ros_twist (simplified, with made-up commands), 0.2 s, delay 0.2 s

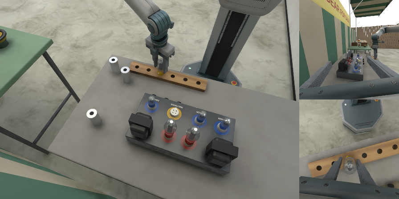R 498 -258 61, -10 3 -99, 31 95 0, 51. L 660 339 254, 32 -94 -7, -94 -33 11, 128. Base. Camera 1045 -39 701, -47 -25 -85, -44 90 -2

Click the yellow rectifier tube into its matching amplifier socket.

right_twist: {linear: {x: -0.001, y: 0.000, z: 0.020}, angular: {x: 0.00, y: 0.00, z: 0.00}}
right_gripper: {position: 0.000}
left_twist: {linear: {x: 0.000, y: 0.000, z: 0.000}, angular: {x: 0.00, y: 0.00, z: 0.00}}
left_gripper: {position: 0.128}
cmd_vel: {linear: {x: 0.000, y: 0.000}, angular: {z: 0.00}}
